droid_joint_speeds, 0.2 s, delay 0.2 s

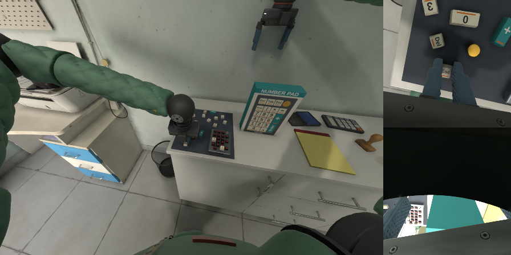R joints 131 57 -114 98 -68 98 -142, 741 -406 326, 0 0 -100, 0 -100 0, 110. L joints 105 28 -107 135 -100 74 -85, 508 -25 25, 20 -5 -98, -25 -97 0, 15. Torso joints 463. Camera 142 -12 465, 71 -8 -70, -11 -99 0

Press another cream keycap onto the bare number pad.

[0.00, 0.00, 0.00, 0.00, 0.00, -0.01, 0.00, 0.00, 0.12, -0.08, 0.12, -0.08, 0.23, 0.03, -0.05, 0.91, 0.005]
